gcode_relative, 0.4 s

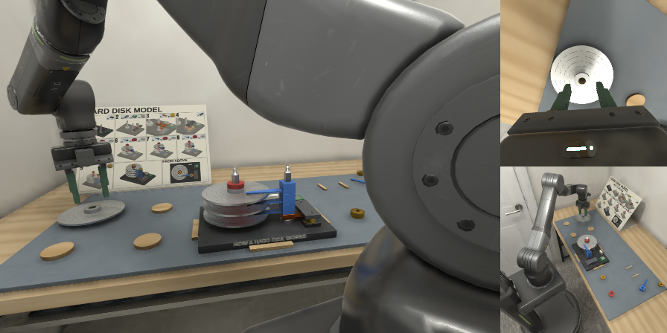R 633 347 63, -1 -1 -100, 34 -94 1, 48. Base. Camera -23 175 261, 92 -32 -24, -34 -94 -3

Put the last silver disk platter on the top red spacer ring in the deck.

G91 G1 X1.4 Y3.5 Z-6.4 A0.2 B-0.1 C0.0 S48.1
